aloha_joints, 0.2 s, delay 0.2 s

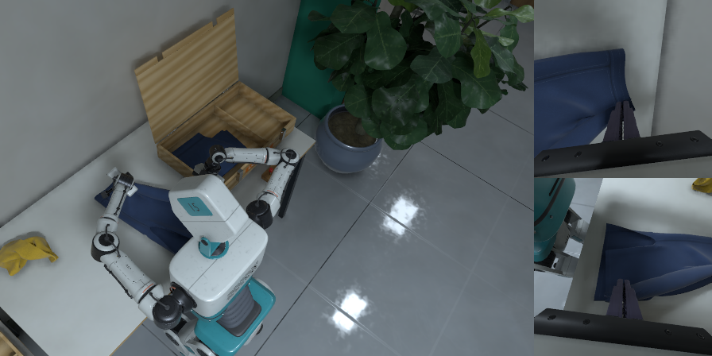R joints 69 78 -61 127 -71 79 -43, 342 -218 903, -1 45 -89, 100 2 0, 3. L joints 95 0 -105 58 78 -49 158, 679 -83 872, 54 -26 -80, 84 9 54, 4. Torso joints 285. Base. Camera -321 504 2528, 26 -52 -82, -78 -61 13
[1.651, -0.007, -1.838, 1.011, 1.363, -0.863, 2.762, 0.03, 1.196, 1.359, -1.071, 2.213, -1.235, 1.381, -0.759, 0.03, 0.285, 0.000, 0.000, 0.000]

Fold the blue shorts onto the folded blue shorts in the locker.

[1.647, -0.009, -1.839, 1.011, 1.356, -0.858, 2.773, 0.01, 1.189, 1.366, -1.074, 2.217, -1.245, 1.374, -0.762, 0.00, 0.285, 0.000, 0.000, 0.000]
